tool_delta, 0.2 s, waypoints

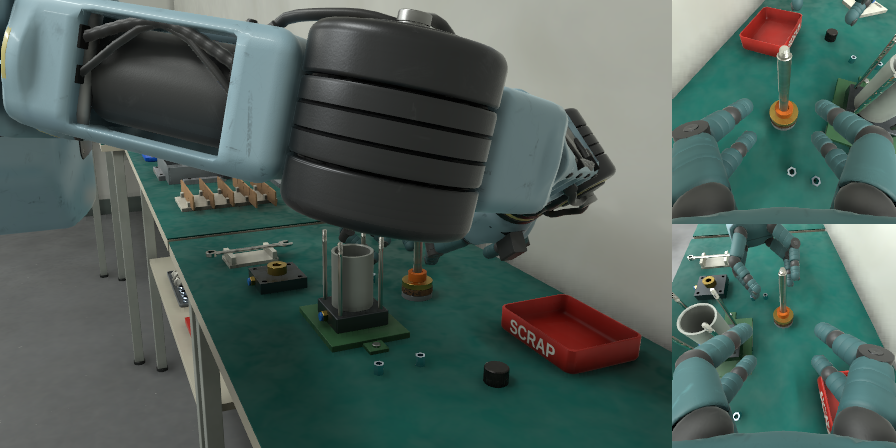R 142 240 724, -23 58 78, 96 0 28, 57, tips 19 -37 131, 19 36 131, -19 37 131, -19 -37 131. L 82 288 865, 54 57 -62, -75 0 -66, 57, tips 18 37 131, 19 -37 131, -19 -37 131, -19 37 131. Base. Camera 359, 0 29 96, 100 1 0

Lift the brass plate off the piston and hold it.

R500500500500500500501t500500500i500500500m500500500r500500500 L500500502500500500501t500500500i500499500m500500500r500500500
